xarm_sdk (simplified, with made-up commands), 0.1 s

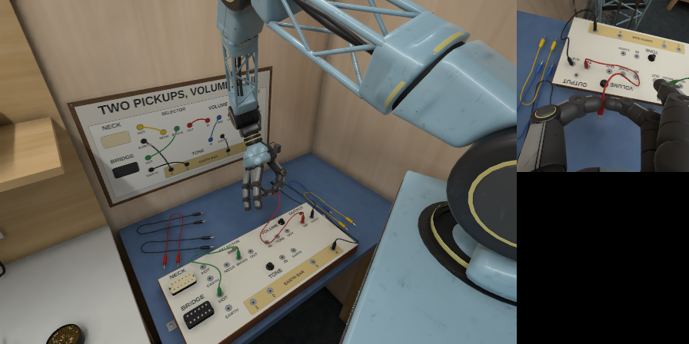R 516 -277 131, -57 19 -80, 24 97 7, 1, tips 0 -14 158, 30 95 176, 0 11 160, -30 95 176. Base. Camera 182 341 724, 44 -68 -59, -84 -55 2
arm.set_servo_cartesian([516.5, -276.5, 131.1, 175.2, -36.6, 169.2])
arm.set_gripper_position(8)
arm.move_thumb(0.0, -14.0, 157.7)
arm.move_index(30.3, 94.5, 176.1)
arm.move_middle(0.0, 10.7, 160.1)
arm.move_ring(-30.3, 94.8, 176.4)
base.move(0.0, 0.0, 0.0)

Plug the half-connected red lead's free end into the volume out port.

arm.set_servo_cartesian([477.3, -257.8, 129.5, 172.8, -47.0, 173.7])
arm.set_gripper_position(0)
arm.move_thumb(0.0, 3.8, 145.4)
arm.move_index(30.3, 94.4, 176.3)
arm.move_middle(0.0, -16.8, 140.2)
arm.move_ring(-30.3, 94.4, 176.6)
